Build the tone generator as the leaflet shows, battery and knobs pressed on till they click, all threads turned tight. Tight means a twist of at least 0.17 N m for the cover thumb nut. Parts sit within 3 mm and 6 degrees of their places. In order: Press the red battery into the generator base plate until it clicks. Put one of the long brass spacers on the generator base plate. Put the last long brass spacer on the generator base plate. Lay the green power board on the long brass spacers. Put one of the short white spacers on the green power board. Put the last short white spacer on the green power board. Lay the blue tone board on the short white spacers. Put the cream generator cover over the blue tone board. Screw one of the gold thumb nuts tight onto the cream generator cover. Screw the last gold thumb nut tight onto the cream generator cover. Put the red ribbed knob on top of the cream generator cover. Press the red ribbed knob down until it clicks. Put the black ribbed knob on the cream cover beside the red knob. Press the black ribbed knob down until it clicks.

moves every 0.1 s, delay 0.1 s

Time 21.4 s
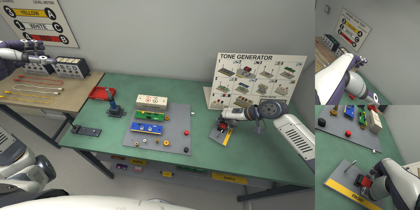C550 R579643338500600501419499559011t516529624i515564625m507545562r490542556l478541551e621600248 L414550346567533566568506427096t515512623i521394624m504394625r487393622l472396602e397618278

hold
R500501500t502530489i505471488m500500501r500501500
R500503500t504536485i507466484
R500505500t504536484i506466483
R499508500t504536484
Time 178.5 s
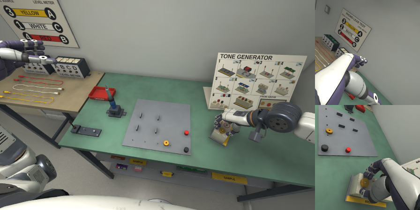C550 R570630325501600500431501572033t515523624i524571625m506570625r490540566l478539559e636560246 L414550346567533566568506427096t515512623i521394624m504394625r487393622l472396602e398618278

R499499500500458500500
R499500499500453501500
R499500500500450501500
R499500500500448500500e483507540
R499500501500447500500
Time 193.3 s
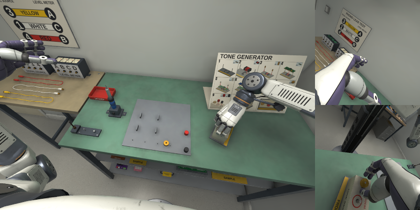C550 R570629325499600500434499425033t515523625i523571625m507570625r490540566l479539560e622564277 L414550346567533566569506427096t515512623i521394624m504394625r487393622l472396602e398618278

R501500500500461499500
hold
R501500500500496499500
hold
hold
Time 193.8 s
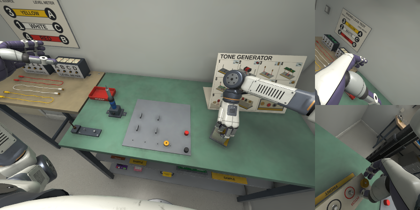C550 R571630325499600500482500402033t515523625i523571625m507570625r490540566l479539560e615563286 L414550346567533566568506427096t515512623i521394624m504394625r487393622l472396602e398618278

R500501500t500506500i500497501m500495501
hold
R500501500t500506500i500496500m500495500
Rt500505500i500494500m500494500
Rt500505500i500494500m500494500
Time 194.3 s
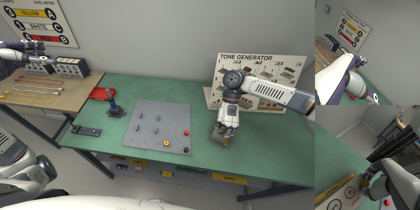C550 R571630325500600500482500402023t515528625i523567626m507566626r490540566l479539560e615563286 L414550346567533566568506427096t515512623i521394624m504394625r487393622l472396602e398618278

Rt500500499i500494500m500499500
Rt500503499i500498499m500497498
Rt501511497i499496498m499493497r500500499l500500499
Rt502518495i499493497m499490496r500500497l500500497
R500500500500502500500l501500497
R500500500500510500500i499493498r500500497
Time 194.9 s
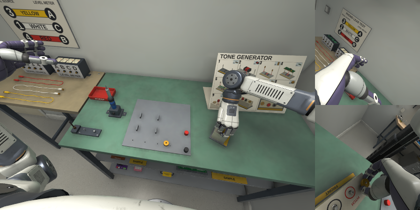C550 R571630325500600500482500402017t515531624i523562625m506563626r490540565l479539558e615563286 L414550346567533566568506427096t515512623i521394624m504394625r487393622l472396602e398618278

R500500500500520500500r500500497l501501497
R500500500500535500500t501516495e516500481
R500500500500547500500r500500497l500500498
R500500500500552500500r500500497l500500498
R500500500501553500500t501517495i499492498l500500498e525499462
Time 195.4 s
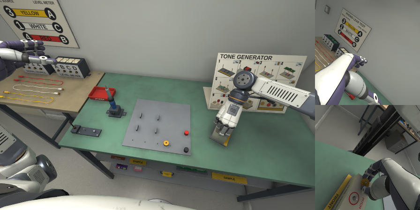C550 R571630325500600500440500420016t515531624i524562625m506563626r490540561l479540554e621564279 L414550346567533566568506427096t515512623i521394624m504394625r487393622l472396602e398618278

R500500500501554500500t501516495r500501497l500501498
R500500500500553500500e522492459
R500500501500554500500l500501499
R500500501501553500500t501517495r499501499l500501499
R500500501501548501500t501519494i498491497m500490496
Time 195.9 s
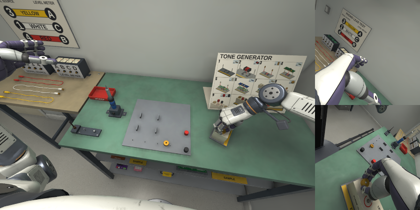C550 R571630325501600499400501503016t515531624i524562625m506563626r491541557l479541552e632562259 L414550346567533566568506427096t515512623i521394624m504394625r487393622l472396602e398618278

R501500501501542501500t501517495i498492498r499501499
R501501501500539500500t501516495m500491497r500502499l500501500
R500500501500537500500i498492497
R500500501500536500500t501518494i498490497m499490496
R500501501500537500500t501516495i498492497m499491496e500515492
